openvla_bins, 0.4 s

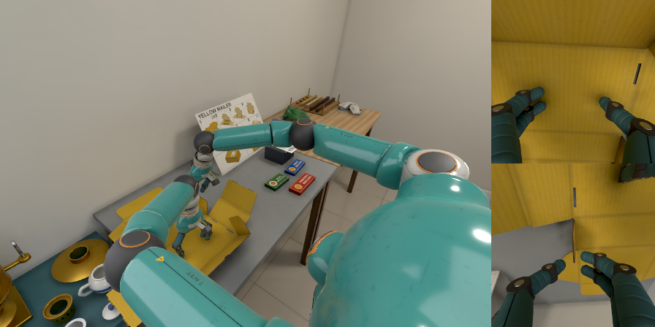R -173 105 920, -21 72 66, -63 41 -66, 22, tips 0 -20 145, 12 19 147, -12 19 147. L -169 262 808, -2 84 54, -63 41 -65, 80, tips 0 48 145, 12 -50 146, -12 -48 146. Base. Camera 679, 2 -84 -54

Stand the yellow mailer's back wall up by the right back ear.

128 129 129 129 128 128 44 128 128 128 128 128 128 128 128 128 128 128 128 128 128 128 159 128 128 128 128 128 128 128 128 128 128 128 128
